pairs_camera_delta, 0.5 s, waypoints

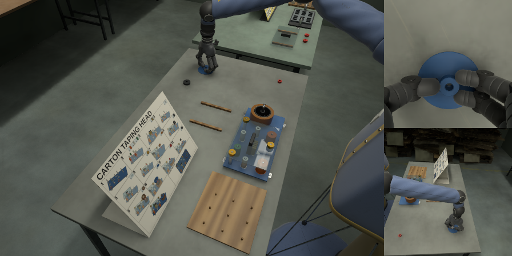R 80 -342 1560, 0 69 72, 60 58 -55, 18, tips 0 -22 158, 15 19 160, -15 19 160. Base. Camera 903, 0 -69 -73

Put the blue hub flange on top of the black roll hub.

position x=+11 y=-39 z=-69 rotation rx=+0.0 ry=+0.0 rz=+0.2 grip=-15 thumb thumb_x=+0 thumb_y=+4 thumb_z=-2 index index_x=+0 index_y=-3 index_z=-1 middle middle_x=+0 middle_y=-4 middle_z=-1 | base forward=+0 left=+0 turn_left=+0.0
